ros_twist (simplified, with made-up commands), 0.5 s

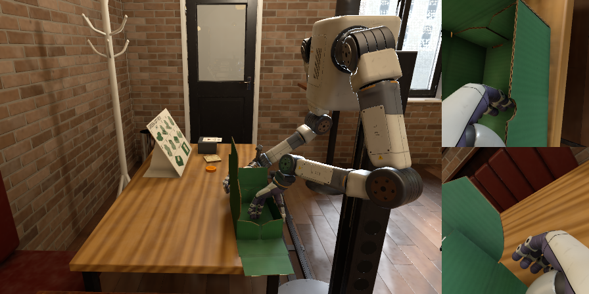R 374 -84 866, 8 97 -25, 100 -8 0, 68, tips 13 6 125, 21 91 126, 4 87 125, -13 88 121, -28 90 109. L 264 89 830, 0 34 -94, -72 65 24, 96, tips 16 8 123, 20 -103 125, 4 -106 125, -12 -106 122, -29 -104 102. Base. Camera 417 995 1413, 2 -94 -33, -100 -2 0

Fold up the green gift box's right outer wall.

right_twist: {linear: {x: -0.015, y: -0.004, z: 0.022}, angular: {x: -0.25, y: -0.58, z: -0.19}}
right_gripper: {position: 0.058}
right_thumb: {thumb_x: 0.000, thumb_y: 0.011, thumb_z: -0.001}
right_index: {index_x: 0.000, index_y: -0.010, index_z: 0.000}
right_middle: {middle_x: 0.000, middle_y: -0.009, middle_z: 0.000}
right_ring: {ring_x: 0.000, ring_y: -0.009, ring_z: 0.000}
right_little: {little_x: -0.001, little_y: -0.009, little_z: 0.000}
left_twist: {linear: {x: 0.000, y: 0.000, z: 0.000}, angular: {x: 0.00, y: 0.00, z: 0.00}}
left_gripper: {position: 0.083}
left_thumb: {thumb_x: 0.000, thumb_y: 0.000, thumb_z: 0.000}
left_index: {index_x: 0.001, index_y: 0.003, index_z: 0.001}
left_middle: {middle_x: 0.000, middle_y: 0.000, middle_z: 0.000}
left_ring: {ring_x: 0.000, ring_y: 0.000, ring_z: 0.000}
left_little: {little_x: 0.000, little_y: 0.000, little_z: 0.000}
cmd_vel: {linear: {x: 0.000, y: 0.000}, angular: {z: 0.000}}
